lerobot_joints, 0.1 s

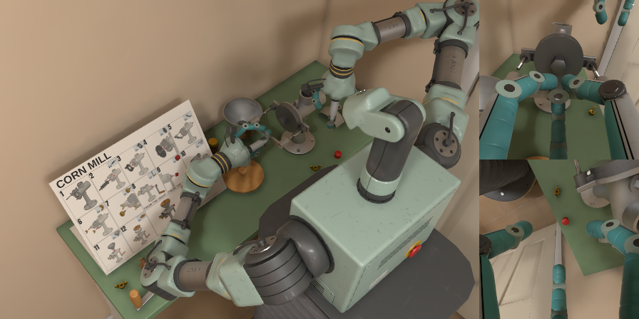R joints 118 61 -109 134 -108 102 -90, 348 -272 239, 0 1 -100, 62 -78 -1, 68, tips 0 -42 146, 37 21 146, -36 21 147. L joints 40 22 -60 96 -67 35 -137, 456 -129 165, 4 -100 0, -79 -4 61, 14, tips 0 11 145, 10 -5 144, -19 -12 146. Torso joints 383. Base. Camera -216 516 1227, 48 -39 -79, -63 -77 0
{"right_j1.pos": 118.2, "right_j2.pos": 61.2, "right_j3.pos": -109.0, "right_j4.pos": 134.3, "right_j5.pos": -108.2, "right_j6.pos": 102.4, "right_j7.pos": -90.2, "right_grip.pos": 48, "right_thumb_x.pos": 0.0, "right_thumb_y.pos": -41.9, "right_thumb_z.pos": 146.5, "right_index_x.pos": 36.9, "right_index_y.pos": 21.3, "right_index_z.pos": 146.4, "right_middle_x.pos": -36.4, "right_middle_y.pos": 21.1, "right_middle_z.pos": 146.8, "left_j1.pos": 40.1, "left_j2.pos": 22.5, "left_j3.pos": -60.5, "left_j4.pos": 95.7, "left_j5.pos": -66.9, "left_j6.pos": 35.4, "left_j7.pos": -136.9, "left_grip.pos": 10, "left_thumb_x.pos": 0.0, "left_thumb_y.pos": 11.0, "left_thumb_z.pos": 144.6, "left_index_x.pos": 10.2, "left_index_y.pos": -4.9, "left_index_z.pos": 144.0, "left_middle_x.pos": -18.9, "left_middle_y.pos": -12.2, "left_middle_z.pos": 146.2, "t1.pos": 383.5, "forward.pos": 0.0, "left.pos": 0.0, "turn_left.pos": 0.0}

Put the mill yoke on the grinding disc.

{"right_j1.pos": 118.2, "right_j2.pos": 61.2, "right_j3.pos": -109.0, "right_j4.pos": 134.3, "right_j5.pos": -108.2, "right_j6.pos": 102.4, "right_j7.pos": -90.2, "right_grip.pos": 48, "right_thumb_x.pos": 0.0, "right_thumb_y.pos": -42.2, "right_thumb_z.pos": 146.3, "right_index_x.pos": 36.5, "right_index_y.pos": 21.2, "right_index_z.pos": 146.3, "right_middle_x.pos": -36.2, "right_middle_y.pos": 20.9, "right_middle_z.pos": 146.1, "left_j1.pos": 41.4, "left_j2.pos": 22.9, "left_j3.pos": -62.7, "left_j4.pos": 96.6, "left_j5.pos": -65.7, "left_j6.pos": 32.4, "left_j7.pos": -125.4, "left_grip.pos": 11, "left_thumb_x.pos": -3.0, "left_thumb_y.pos": -5.0, "left_thumb_z.pos": 134.7, "left_index_x.pos": -18.0, "left_index_y.pos": -5.4, "left_index_z.pos": 127.9, "left_middle_x.pos": 19.6, "left_middle_y.pos": 13.3, "left_middle_z.pos": 112.3, "t1.pos": 383.5, "forward.pos": 0.0, "left.pos": 0.0, "turn_left.pos": 0.0}
